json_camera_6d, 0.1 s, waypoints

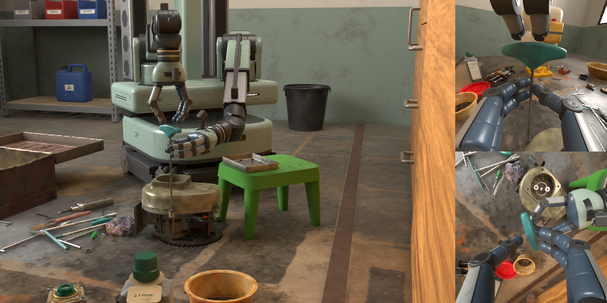R -151 -89 1465, 0 98 21, 85 -11 51, 25, tips 0 -21 145, 12 20 146, -12 21 147. L -147 -4 1489, -67 26 -70, -74 -14 66, 1, tips 0 9 145, 12 -8 147, -12 -8 146. Camera 585, 0 -98 -21
{"right": {"position": [-0.151, -0.089, 1.465], "rotation": [-0.519, -0.180, 0.835, 0.855, -0.112, 0.507], "gripper": 0.025, "thumb": [0.000, -0.021, 0.145], "index": [0.012, 0.020, 0.146], "middle": [-0.012, 0.021, 0.147]}, "left": {"position": [-0.147, -0.004, 1.489], "rotation": [-0.071, -0.956, -0.285, -0.740, -0.141, 0.658], "gripper": 0.001, "thumb": [0.000, 0.009, 0.145], "index": [0.012, -0.008, 0.147], "middle": [-0.012, -0.008, 0.146]}}

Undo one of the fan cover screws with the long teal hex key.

{"right": {"position": [-0.151, -0.092, 1.464], "rotation": [0.248, -0.204, 0.947, 0.969, 0.049, -0.243], "gripper": 0.026, "thumb": [0.000, -0.022, 0.145], "index": [0.012, 0.021, 0.146], "middle": [-0.012, 0.021, 0.146]}, "left": {"position": [-0.147, -0.003, 1.489], "rotation": [-0.071, -0.956, -0.285, -0.740, -0.141, 0.658], "gripper": 0.000, "thumb": [0.000, 0.005, 0.143], "index": [0.012, -0.004, 0.145], "middle": [-0.012, -0.005, 0.145]}}
